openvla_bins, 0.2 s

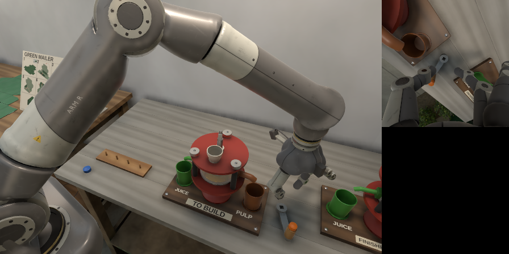R 281 174 649, 7 78 63, 90 -32 29, 42, tips 0 -34 176, 30 125 157, 0 32 178, -30 125 157. Base. Camera 658, -3 -79 -61

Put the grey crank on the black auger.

128 134 133 128 128 128 72 128 128 128 128 128 128 128 128 128 128 128 128 128 128 128
